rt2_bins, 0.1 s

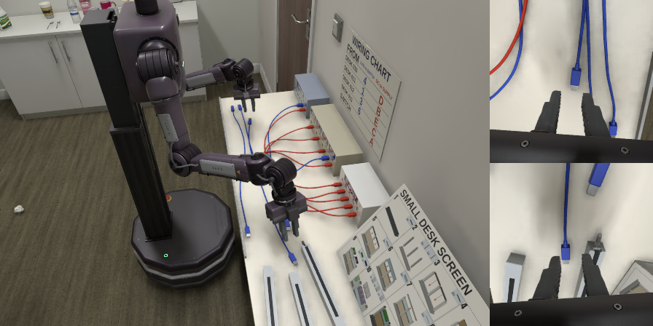R 398 -595 826, 9 -26 -96, 95 30 1, 26. L 385 104 828, 11 15 -98, -98 20 -8, 26. Base. Camera 205 -1257 1699, 8 75 -65, 99 -14 -4

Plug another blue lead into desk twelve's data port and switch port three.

0 128 121 123 129 129 124 196 128 128 123 129 131 132 196 128 128 128
